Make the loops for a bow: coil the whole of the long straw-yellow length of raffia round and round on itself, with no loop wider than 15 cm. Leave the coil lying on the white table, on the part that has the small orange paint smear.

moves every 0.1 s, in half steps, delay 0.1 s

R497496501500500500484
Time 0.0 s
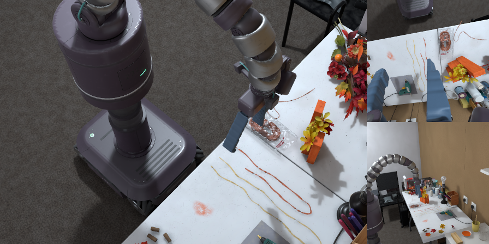C561 R536817418500600500568500573116e499698443

R489508494
R479528484498500499460
R463550471497500496471
R451566460496500495460
R442574455496500495471
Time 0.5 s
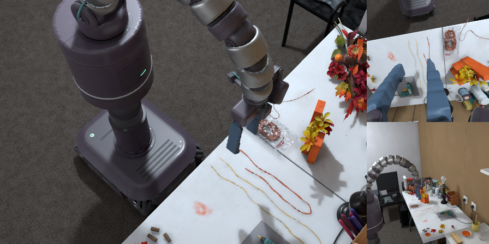C561 R530825413501600499568500573068e497701439

R443576453496500495464
R443576453494500494500
R442578455494500494500
R449578459493500496500
R460580465493500496500
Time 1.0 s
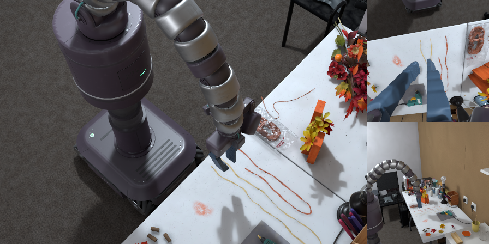C561 R515847400505600497568499574025e489715424

R471568478
R486548488495500497500
R494526499
hold
hold
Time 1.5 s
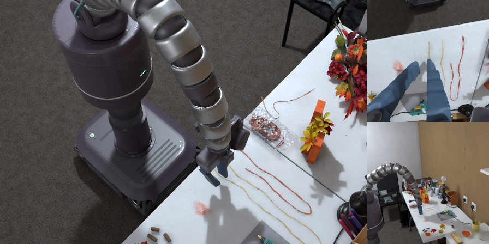C561 R510862396507600494568500574025e487729417

R499496502
hold
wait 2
R498494504
hold
hold
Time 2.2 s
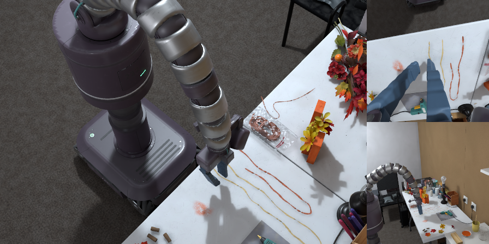C561 R510861396507600493568500574025e487728418

hold
R499508502
R500518504
R500526504
R502530505
R501530503
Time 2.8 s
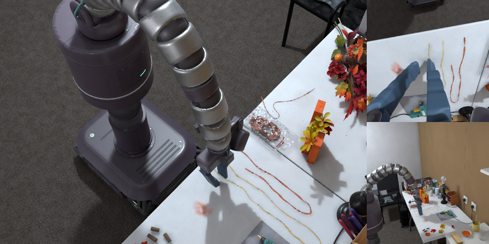C561 R510865397507600493568500574025e488732417

R499526502
R499516502
R502508501
hold
hold
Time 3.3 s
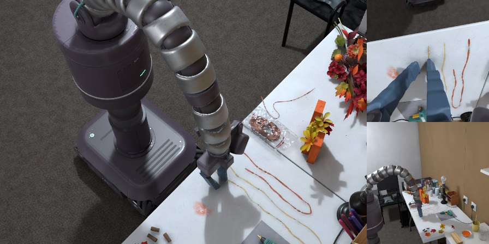C561 R510871397507600494568500574025e490737416

R500508500
R495506504
R489502512
R477502522
R467504532
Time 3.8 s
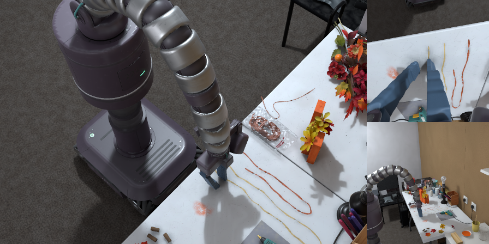C561 R510870398507600493568500574025e489736417

R459504537
R460502535
R464504533
R472504526
R482498517
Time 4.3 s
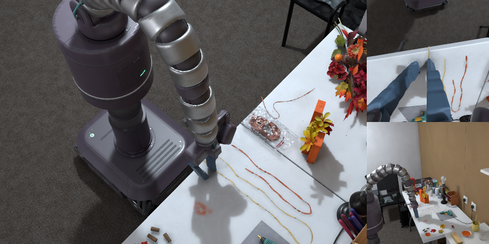C561 R501870406508599493568500574025e486734420

R489492512
R491486513504500502500
R487482525504500505500
R482486538504500505500
R480492546504500505500
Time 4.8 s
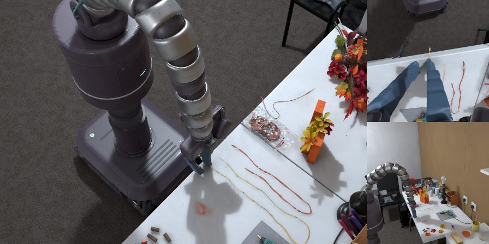C561 R497868410506600495568500573025e485731422

R479504543504500505500
R484522534504500505500
R491532520504500505500
R495534509504500505500
R495530504
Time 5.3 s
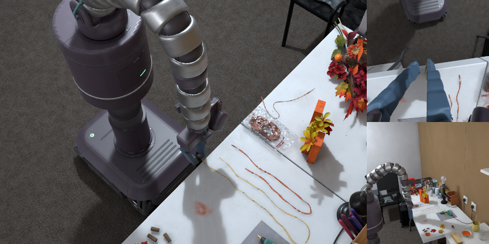C561 R493872420502600498568500573025e488734425

R498518504502500501500
R499506502
R500500500
hold
hold
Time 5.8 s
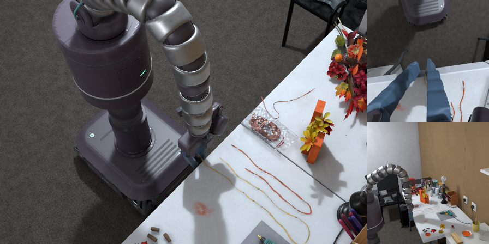C561 R493877420500600500568500573025e489739423

hold
R499498502500500500475
hold
hold
hold
hold
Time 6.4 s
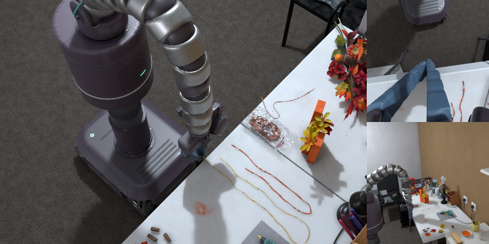C561 R493877420500600500568500574000e489739423

hold
R500492500
R500486500
R499478502
R500464500
R501448498500508500500
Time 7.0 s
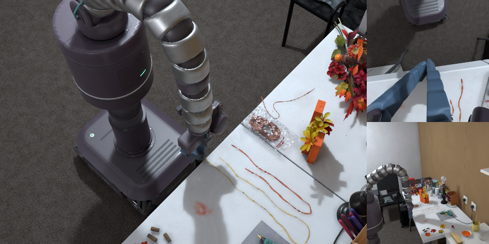C561 R493874420500600500568500573000e488737424

R502436496500522500500
R505424496500532500500
R508412493498536499500
R510408490497536496500
R515406485496536495500
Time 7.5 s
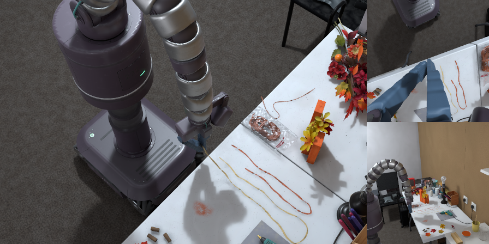C561 R494854418501600498584500555000e484720429

R516406484496536495500
R518406483492536493500e489428546
R519408478491534491500e488432551
R520406476491532488500e484434550
R520406476487530486500e480438553
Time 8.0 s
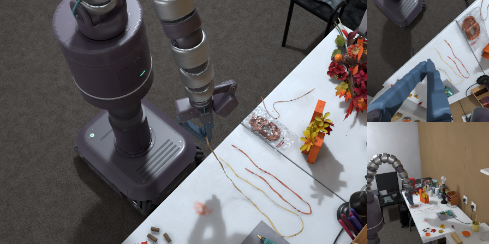C561 R499829413507599489597496524000e479699440

R521406475484530484500e477442558
R519406474482528483500
R516406475481524481500
R517404473480522478500
R517406473477520479500
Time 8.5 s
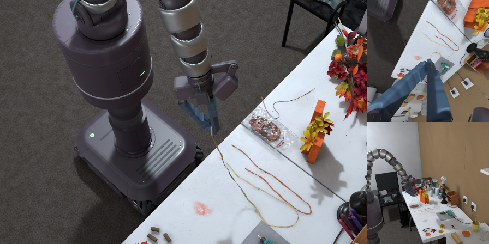C561 R504804406519594471598480501000e471682457

R518402471476518478500
R514406474477516476500
R514404471480518473500
R510406473485520474500
R510404473485522474500
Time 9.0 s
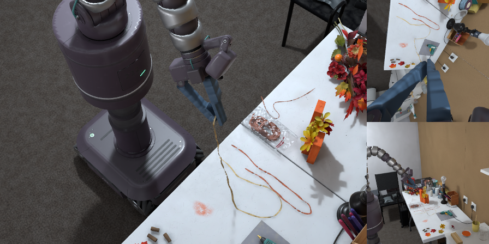C561 R509778398532580449590457490000e462673472

R508402473487522473500
R507406474490522472500
R505402473492522468500
R503402474492520468500
R500404475494518469500
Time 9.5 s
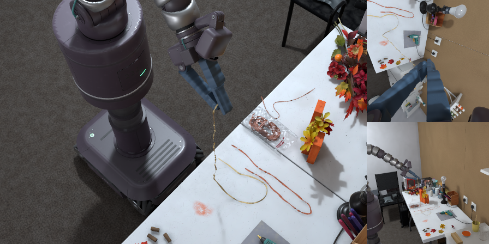C561 R511751391540565435571433477000e455667482

R499404477494518469500
R499402477493518467500
R497402476493516467500
R494404474493514467500
R491404475494514465500
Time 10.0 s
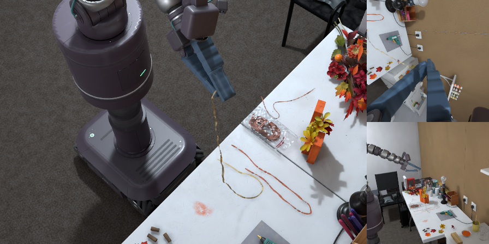C561 R511725383546548425543414471000e448662488

R488404475496512466500
R486402476496512466500
R483404477494512465500
R481404476495510463500
R478410477497508464500
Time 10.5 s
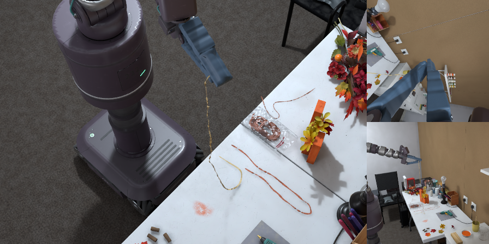C561 R508700376550530419510405471000e440657488

R477414476498508462500
R476420478499508463500
R475428479502506462500
R474436481504506463500e446500470
R471446482506504464500e446502469
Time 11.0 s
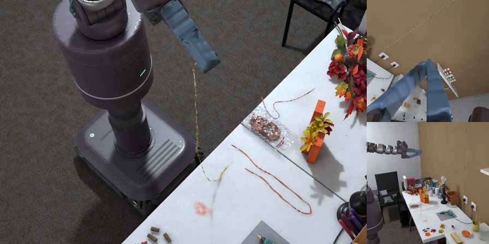C561 R502678370552513416474408470000e428655484

R471452482507504465500e452504472
R471454482508504464500e453508470
R475464484510502465500e460510474
R475470487512502466500e463510475
R476476489514502466500e466510479
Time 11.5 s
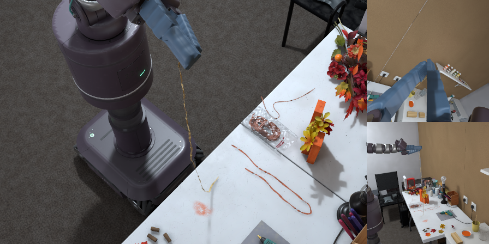C561 R494667364552504415445425462000e415656476

R480482491514502469500e471510482
R483486493512502474500
R487490495509502480500
R490494497508502486500
R496496500505500491500
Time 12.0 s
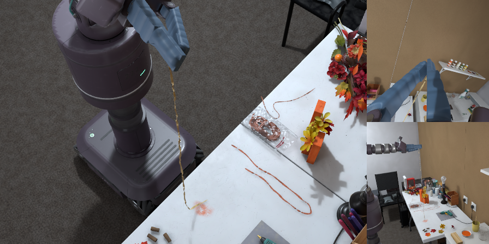C561 R490664361552502415428446455000e408658471

hold
hold
hold
hold
hold
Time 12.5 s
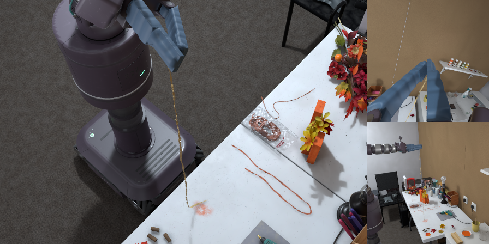C561 R489664361552501415427449455000e407659471

R500496504
hold
hold
R501496503
hold
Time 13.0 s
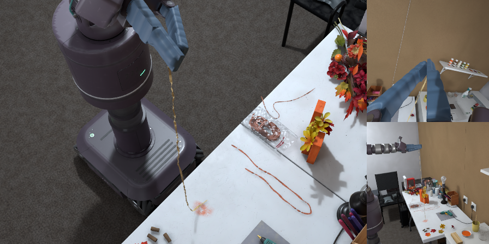C561 R489664361552501415427449455000e407659471

hold
hold
hold
hold
hold
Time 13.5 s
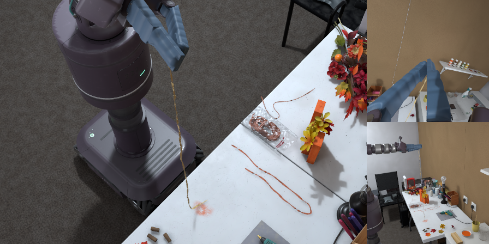C561 R490664361552501415427449455000e407658471

hold
hold
hold
hold
hold
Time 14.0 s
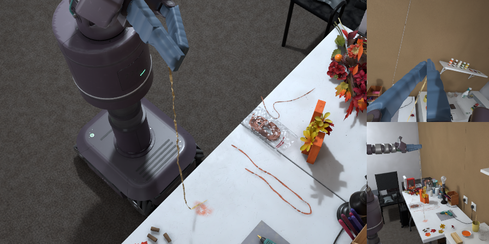C561 R490663361552501415427449455000e407658471

hold
hold
hold
hold
R502502501499500502500
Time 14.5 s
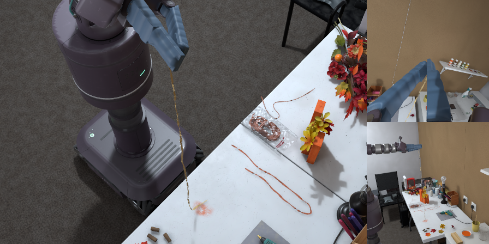C561 R490664361552501415427449455000e407658471

R505506498500500504500
R513512493500500509500
R519520490498500512500
R526532485499500515500
R532538483499500518500
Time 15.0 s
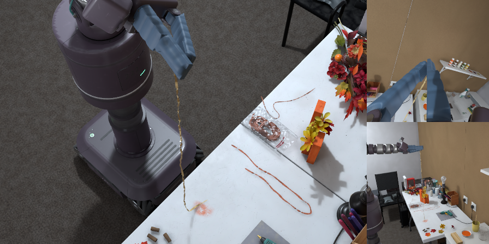C561 R493668359552505415431443455000e411658470

R537544486500498521500
R542552489502498522500
R541558495503498520500
R539558503503496520500
R533554515502496522500
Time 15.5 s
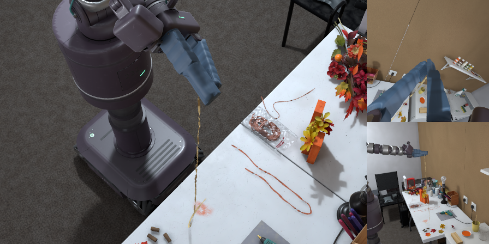C561 R504683355551516416444431453000e426657467

R531558526504496522500
R525558538505496521500
R515560547505494521500
R503558554504494522500
R492556553505494521500
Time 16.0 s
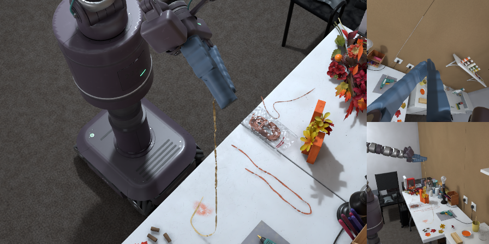C561 R511700364550528418461423450000e438657473

R481558547505494521500
R475558539506494522500
R471558528506494522500
R468558517506494522500
R468560501506494522500
